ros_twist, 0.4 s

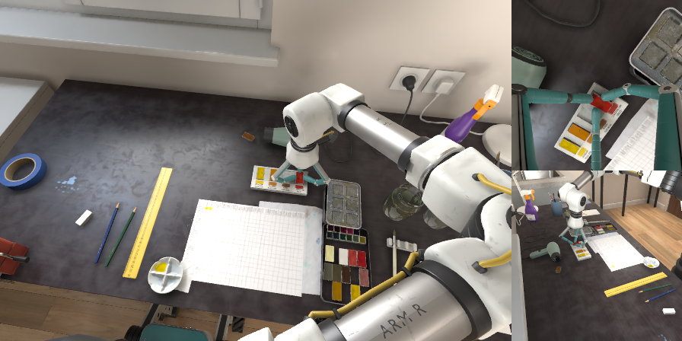R 572 -339 -4, 10 -9 -99, -99 -3 -10, 19, tips 0 -14 165, 15 7 167, -16 8 167. Base. Camera 172 -259 675, 52 7 -85, 13 -99 1

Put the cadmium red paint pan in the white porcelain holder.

twist: {linear: {x: -0.004, y: 0.003, z: -0.008}, angular: {x: 0.19, y: 0.16, z: 0.00}}
gripper: {position: 0.005}
thumb: {thumb_x: 0.000, thumb_y: 0.000, thumb_z: 0.000}
index: {index_x: 0.000, index_y: 0.000, index_z: 0.000}
middle: {middle_x: 0.000, middle_y: 0.000, middle_z: 0.000}
cmd_vel: {linear: {x: 0.000, y: 0.000}, angular: {z: 0.000}}
